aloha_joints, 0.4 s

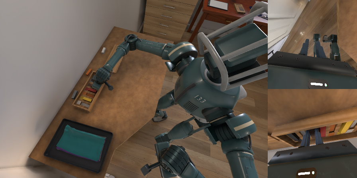R joints 78 50 -81 93 -122 86 81, 561 -316 30, 32 -26 -91, 61 79 -1, 17. L joints 115 58 -94 121 -69 98 -126, 360 222 181, 0 0 -100, -18 -98 0, 24. Torso joints 292. Base. Camera 491 174 808, -20 -44 -88, -94 33 5
[2.010, 1.011, -1.644, 2.117, -1.213, 1.707, -2.197, 0.22, 1.355, 0.868, -1.417, 1.630, -2.135, 1.506, 1.421, 0.16, 0.292, 0.000, 0.000, 0.000]

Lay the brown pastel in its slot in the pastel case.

[2.010, 1.011, -1.644, 2.117, -1.213, 1.707, -2.197, 0.22, 1.355, 0.868, -1.417, 1.630, -2.135, 1.507, 1.421, 0.29, 0.292, 0.000, 0.000, 0.000]
